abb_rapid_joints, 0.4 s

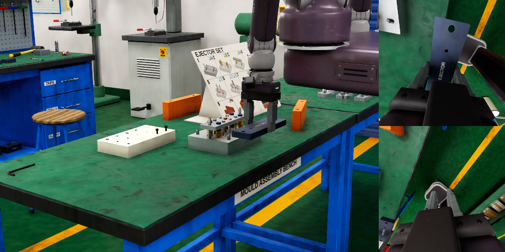R joints 45 33 35 92 1 20 -7, 330 -453 179, 1 0 -100, -63 -78 -1, 26. L joints -38 48 33 77 -1 23 -41, 388 -68 121, 0 1 -100, -99 -16 0, 58. Torso joints 903. Base. Camera -509 1065 487, 70 -67 -25, -70 -72 -2
T_ROB_R: MoveAbsJ [44.7,33.3,34.9,91.6,1.1,19.9,-6.7], vmax, fine, tool0;
T_ROB_R: g_MoveTo 25.8;
T_ROB_L: MoveAbsJ [-38.4,48.1,33.0,76.6,-1.3,22.7,-41.2], vmax, fine, tool0;
T_ROB_L: g_MoveTo 58.0;
Set_torso [903.4];
Set_base [0.0,0.0,0.0];

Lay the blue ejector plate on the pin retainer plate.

T_ROB_R: MoveAbsJ [44.6,33.2,35.0,91.7,1.1,19.7,-6.6], vmax, fine, tool0;
T_ROB_L: MoveAbsJ [-44.1,47.5,30.0,74.5,0.2,28.0,-36.4], vmax, fine, tool0;
T_ROB_L: g_MoveTo 47.9;
Set_base [-0.2,-0.1,0.0];
